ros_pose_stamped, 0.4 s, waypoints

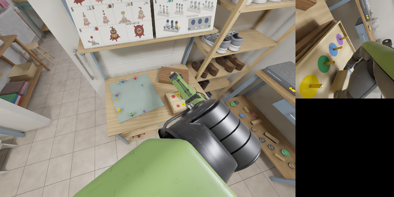R 284 -574 954, -49 15 -86, -34 -94 2, 29, tips 15 17 124, 15 76 125, 6 44 63, -10 43 56. Base. Camera 106 -42 1660, 43 -31 -85, -59 -81 0
pose: {position: {x: 0.2840, y: -0.5737, z: 0.9539}, orientation: {x: -0.950, y: 0.167, z: 0.262, w: 0.035}}
gripper: {position: 0.0285}
thumb: {thumb_x: 0.0152, thumb_y: 0.0169, thumb_z: 0.1244}
index: {index_x: 0.0153, index_y: 0.0762, index_z: 0.1255}
middle: {middle_x: 0.0062, middle_y: 0.0445, middle_z: 0.0631}
ring: {ring_x: -0.0100, ring_y: 0.0427, ring_z: 0.0559}
base: {forward: 0.0000, left: 0.0000, turn_left: 0.000}

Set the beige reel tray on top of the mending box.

pose: {position: {x: 0.2836, y: -0.5735, z: 0.9445}, orientation: {x: -0.951, y: 0.166, z: 0.259, w: 0.038}}
gripper: {position: 0.0130}
thumb: {thumb_x: 0.0160, thumb_y: 0.0345, thumb_z: 0.1212}
index: {index_x: 0.0169, index_y: 0.0585, index_z: 0.1223}
middle: {middle_x: 0.0062, middle_y: 0.0440, middle_z: 0.0637}
ring: {ring_x: -0.0100, ring_y: 0.0422, ring_z: 0.0561}
base: {forward: 0.0000, left: 0.0000, turn_left: -0.001}
